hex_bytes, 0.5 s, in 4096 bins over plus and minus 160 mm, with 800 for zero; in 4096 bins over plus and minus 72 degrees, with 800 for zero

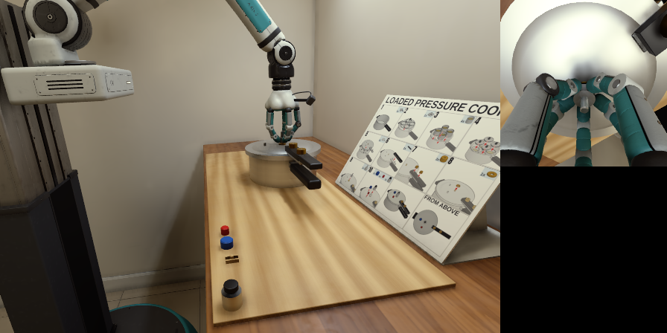R 97 186 907, 1 100 0, -100 1 -1, 22, tips 0 -18 147, 18 -6 147, 12 16 147, -11 15 147, -17 -6 146. Base. Camera 328, -1 30 96, 100 4 0

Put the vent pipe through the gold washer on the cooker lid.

7FC80B81C7FF80ACF4F54800800800800800800800800800800800800800800800800800800
